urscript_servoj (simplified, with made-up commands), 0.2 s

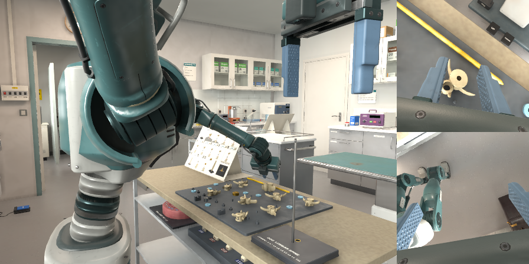R joints 28 122 2 117 -49 104 -155, 257 -384 1255, 0 0 -100, 0 -100 0, 110. L joints 88 34 -118 73 -134 62 103, 654 338 925, 55 45 -70, 64 -77 0, 39. Torso joints 451. Base. Camera -1 -672 1233, 31 95 -10, 95 -31 -1
right: servoj([0.4952, 2.1251, 0.0417, 2.0487, -0.8467, 1.8095, -2.7054])
right: rq_move(0)
left: servoj([1.5418, 0.5995, -2.0560, 1.2788, -2.3446, 1.0809, 1.7964])
left: rq_move(165)
set_torso([0.451])
set_base([0.000, 0.000, 0.0000])

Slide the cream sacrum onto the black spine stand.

left: servoj([1.5086, 0.5800, -2.0556, 1.2478, -2.3598, 1.0706, 1.8179])
left: rq_move(172)
set_base([0.000, 0.000, -0.0002])
